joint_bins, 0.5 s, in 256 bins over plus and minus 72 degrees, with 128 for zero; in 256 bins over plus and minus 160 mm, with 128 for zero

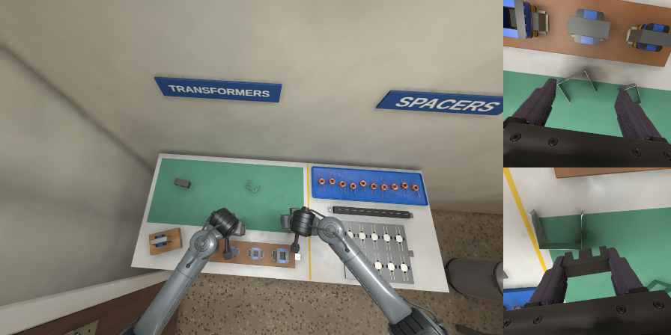R joints -6 25 -31 102 -39 -71 73, 329 -155 865, 17 1 -99, -4 100 0, 56. L joints -13 7 -30 104 -10 -88 33, 289 79 883, -1 -1 -100, 13 99 -1, 82. Torso joints 626. Base. Head 0 69. Camera 216 0 1733, 36 0 -93, 0 -100 0

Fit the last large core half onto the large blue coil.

131 131 94 140 154 115 140 135 140 118 168 112 114 129 96 236 128 128 128 128 128 128
